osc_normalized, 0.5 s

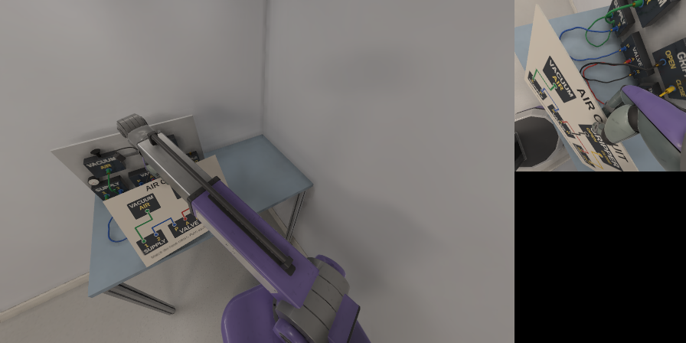R 583 302 245, -54 -39 -75, 64 39 -66, 0, tips 15 42 122, 19 56 121, 4 52 123, -12 49 119, -28 51 106. Base. Camera 32 143 775, 65 -26 -72, -37 -93 0

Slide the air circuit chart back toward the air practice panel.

[-0.121, -0.293, -0.001, 0.084, -0.233, 0.405, 1.00, 0.000, 0.000, 0.000, 0.000, 0.000, 0.000, 0.000, 0.000, 0.000, 0.000, 0.000, 0.000, 0.000, 0.000, 0.000, 0.000, 0.000, 0.000]
